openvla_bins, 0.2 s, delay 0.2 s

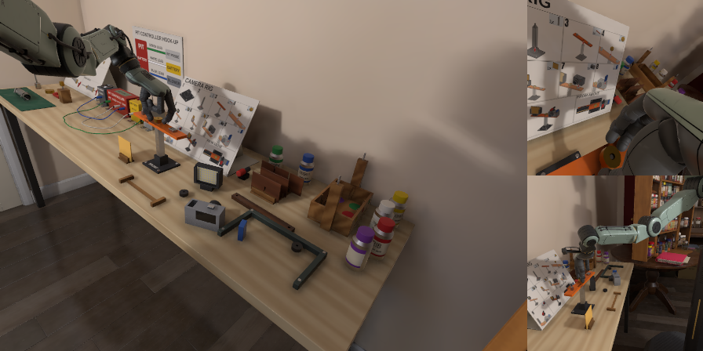R -366 -203 1002, -11 86 49, 99 15 -6, 35, tips 19 29 148, 31 83 150, 8 83 150, -13 49 80. Base. Camera 1354, 11 -86 -50

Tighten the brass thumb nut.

128 128 128 132 103 112 84 128 128 128 128 128 128 128 128 128 128 128 128 128 128 128
